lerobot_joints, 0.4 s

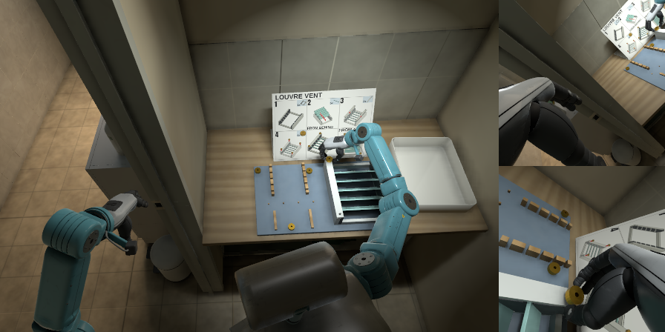R joints 58 63 -24 63 88 -78 -48, 556 -522 97, 0 0 -100, 83 56 0, 28, tips 15 25 124, 22 68 125, 4 68 125. L joints 140 44 -65 85 108 -106 20, 434 217 509, 0 0 -100, -82 57 0, 96, tips 15 12 123, 21 -106 124, 4 -106 125. Torso joints 225. Base. Camera 1 135 1216, 51 -26 -82, -51 -86 -4
{"right_j1.pos": 58.4, "right_j2.pos": 62.7, "right_j3.pos": -24.1, "right_j4.pos": 63.2, "right_j5.pos": 88.5, "right_j6.pos": -78.1, "right_j7.pos": -47.6, "right_grip.pos": 29, "right_thumb_x.pos": 14.5, "right_thumb_y.pos": 25.1, "right_thumb_z.pos": 124.3, "right_index_x.pos": 21.6, "right_index_y.pos": 67.8, "right_index_z.pos": 125.1, "right_middle_x.pos": 4.2, "right_middle_y.pos": 67.7, "right_middle_z.pos": 124.8, "left_j1.pos": 140.5, "left_j2.pos": 44.0, "left_j3.pos": -64.8, "left_j4.pos": 84.9, "left_j5.pos": 108.4, "left_j6.pos": -105.9, "left_j7.pos": 19.9, "left_grip.pos": 100, "left_thumb_x.pos": 15.2, "left_thumb_y.pos": 12.0, "left_thumb_z.pos": 123.1, "left_index_x.pos": 21.2, "left_index_y.pos": -105.7, "left_index_z.pos": 124.2, "left_middle_x.pos": 4.1, "left_middle_y.pos": -106.2, "left_middle_z.pos": 125.3, "t1.pos": 225.5, "forward.pos": 0.0, "left.pos": 0.0, "turn_left.pos": 0.0}

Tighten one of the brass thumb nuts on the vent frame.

{"right_j1.pos": 74.2, "right_j2.pos": 53.8, "right_j3.pos": -28.8, "right_j4.pos": 40.5, "right_j5.pos": 86.7, "right_j6.pos": -94.0, "right_j7.pos": -78.1, "right_grip.pos": 24, "right_thumb_x.pos": 14.8, "right_thumb_y.pos": 26.9, "right_thumb_z.pos": 123.8, "right_index_x.pos": 21.4, "right_index_y.pos": 66.2, "right_index_z.pos": 124.9, "right_middle_x.pos": 4.2, "right_middle_y.pos": 66.2, "right_middle_z.pos": 124.7, "left_j1.pos": 140.5, "left_j2.pos": 44.0, "left_j3.pos": -64.8, "left_j4.pos": 84.9, "left_j5.pos": 108.4, "left_j6.pos": -105.9, "left_j7.pos": 19.9, "left_grip.pos": 100, "left_thumb_x.pos": 15.2, "left_thumb_y.pos": 12.0, "left_thumb_z.pos": 123.1, "left_index_x.pos": 21.2, "left_index_y.pos": -105.7, "left_index_z.pos": 124.2, "left_middle_x.pos": 4.1, "left_middle_y.pos": -106.2, "left_middle_z.pos": 125.3, "t1.pos": 225.5, "forward.pos": 0.1, "left.pos": 0.0, "turn_left.pos": 0.0}
